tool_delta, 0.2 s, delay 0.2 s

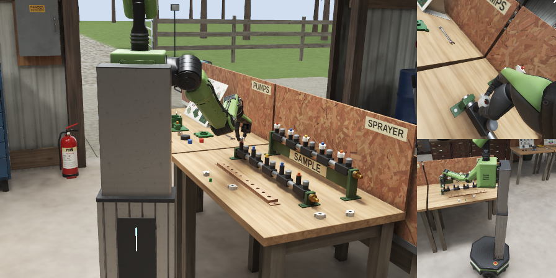R 176 626 2308, 0 100 0, 67 0 74, 14, tips 15 27 124, 15 66 125, 7 45 63, -10 42 56. Base. Camera 743, 0 27 96, 100 -2 0

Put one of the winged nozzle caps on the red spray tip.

R500500514500500499486t501511497i501489497m500500500r500500500 B500500500
